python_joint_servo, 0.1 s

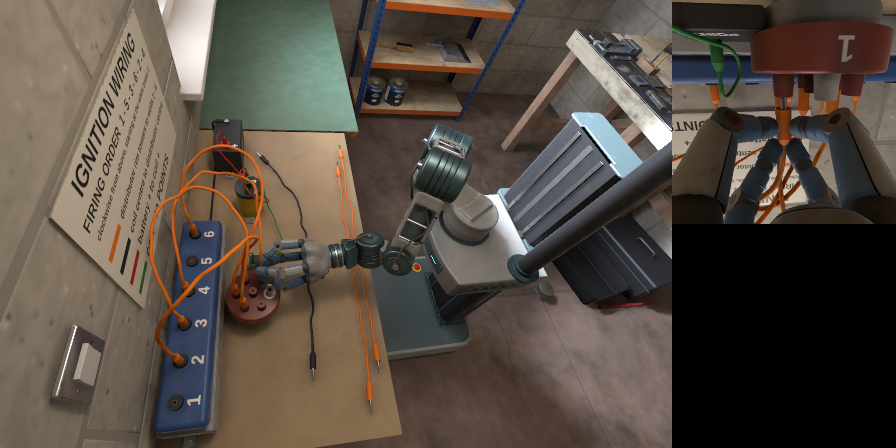R joints 60 -116 55 105 70 -32 18, 655 122 975, 99 6 -10, 3 71 71, 15, tips 0 -20 156, 20 0 157, 0 14 157, -14 0 157. Torso joints 580. Base. Camera 638 479 1715, -20 -53 -83, -98 15 14
arm.servo_j([1.046, -2.024, 0.960, 1.840, 1.216, -0.565, 0.310])
arm.gripper.move(0.015)
arm.move_thumb(0.000, -0.020, 0.156)
arm.move_index(0.020, 0.000, 0.157)
arm.move_middle(0.000, 0.014, 0.157)
arm.move_ring(-0.014, 0.000, 0.157)
torso.move(0.580)
base.move(0.000, 0.000, 0.000)

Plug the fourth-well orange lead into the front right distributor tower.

arm.servo_j([1.041, -2.016, 0.936, 1.857, 1.193, -0.559, 0.293])
arm.gripper.move(0.030)
arm.move_thumb(0.000, -0.025, 0.158)
arm.move_index(0.025, 0.000, 0.158)
arm.move_middle(0.000, 0.026, 0.158)
arm.move_ring(-0.025, 0.000, 0.158)
